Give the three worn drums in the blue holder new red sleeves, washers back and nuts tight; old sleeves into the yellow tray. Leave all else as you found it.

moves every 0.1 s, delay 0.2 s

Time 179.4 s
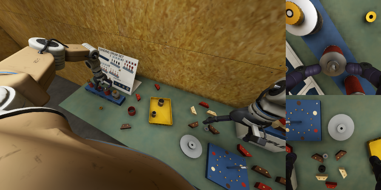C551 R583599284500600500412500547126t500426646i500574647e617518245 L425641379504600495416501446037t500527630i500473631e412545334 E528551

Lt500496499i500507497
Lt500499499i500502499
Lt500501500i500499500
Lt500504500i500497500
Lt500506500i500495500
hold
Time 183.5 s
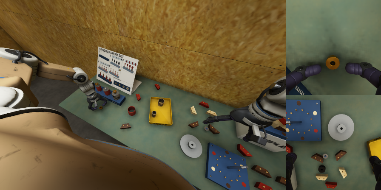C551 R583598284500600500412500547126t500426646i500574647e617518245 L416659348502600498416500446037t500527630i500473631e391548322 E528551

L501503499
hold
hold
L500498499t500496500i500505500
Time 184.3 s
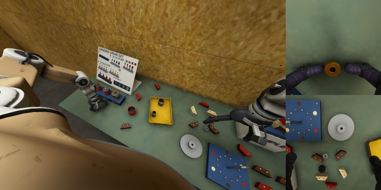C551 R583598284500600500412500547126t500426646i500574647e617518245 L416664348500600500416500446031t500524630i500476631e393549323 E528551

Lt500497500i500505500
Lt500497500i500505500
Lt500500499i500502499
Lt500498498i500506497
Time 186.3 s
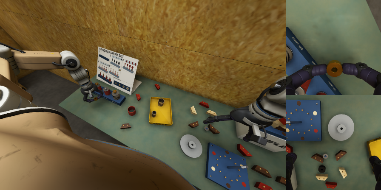C551 R583598284500600500412500547126t500426646i500574647e617518245 L417634352501600501416501446020t500520629i500484630e384539317 E528551

L513493543e539494529
L512495537
L509498526
L506498517
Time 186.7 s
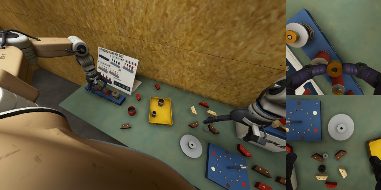C551 R583598284500600500412500547126t500426646i500574647e617518245 L422628369501600500416500446020t500520629i500484630e397536327 E528551

L502498507
L501498502
hold
hold
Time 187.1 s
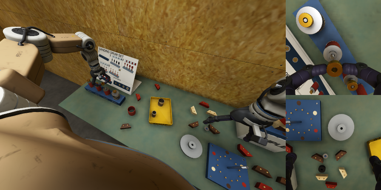C551 R583598284500600500412500547126t500426646i500574647e617518245 L425627378501600500416500446020t500520629i500484630e406536332 E528551

hold
hold
L500498497
hold
hold
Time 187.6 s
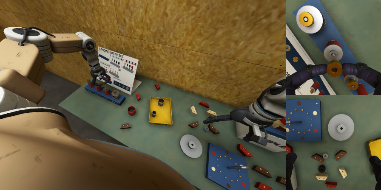C551 R583598284500600500412500547126t500426646i500574647e617518245 L425627378500600500416500446020t500520629i500484630e406536332 E528551

L500498498
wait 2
L501508498
L502516499
L502516499
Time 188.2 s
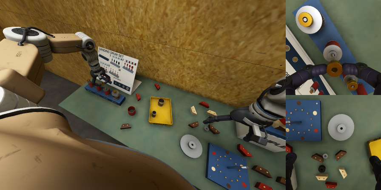C551 R583598284500600500412500547126t500426646i500574647e617518245 L425628378500600500416501446020t500520629i500484630e406536332 E528551

L501510499
L501507498
L500505498
L500505498
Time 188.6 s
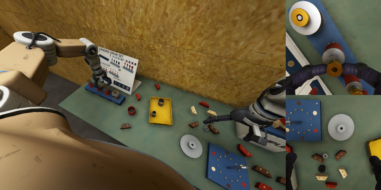C551 R583598284500600500412500547126t500426646i500574647e617518245 L425634379500600500416500446020t500520629i500484630e408539333 E528551

L500507498
hold
hold
L501498498
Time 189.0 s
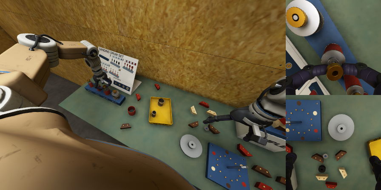C551 R583598284500600500412500547126t500426646i500574647e617518245 L425637379500600500416500446017t500519629i500485629e408541334 E528551

hold
hold
hold
Lt500497499i500505498
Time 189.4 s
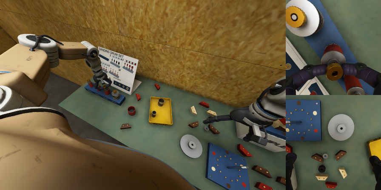C551 R583598284500600500412500547126t500426646i500574647e617518245 L425638378500600500416500446017t500519629i500485630e408541333 E528551

Lt500501500i500501500
Lt500502500i500498500
Lt500504500i500496500
Lt500507501i500491500
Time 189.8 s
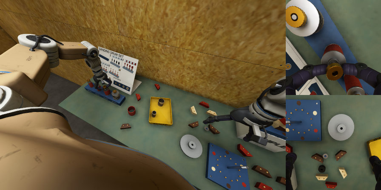C551 R583598284500600500412500547126t500426646i500574647e617518245 L425638378500600500416500446019t500520629i500484630e408541333 E528551

Lt500506500i500491500
Lt500502500i500494500
Lt500499500i500498500
hold
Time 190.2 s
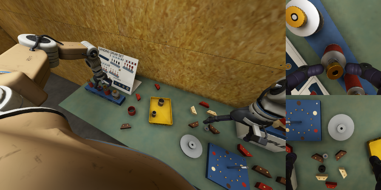C551 R583598284500600500412500547126t500426646i500574647e617518245 L425638378500600500416500446034t500527630i500476630e408541333 E528551

hold
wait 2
L500497498501500495500t500501500i500498500
L500496498503500490500
L499496498503500488500i500499500
